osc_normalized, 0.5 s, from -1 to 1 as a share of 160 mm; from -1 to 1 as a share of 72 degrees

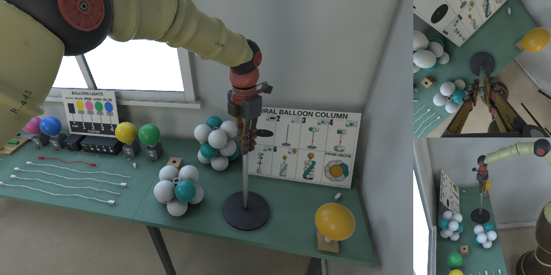R 699 1 328, 0 0 -100, -28 -96 0, 16. Camera 192 -329 822, 57 56 -60, 64 -77 -10

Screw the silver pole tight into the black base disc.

[0.001, 0.003, -0.001, -0.001, 0.002, -0.524, 1.00]
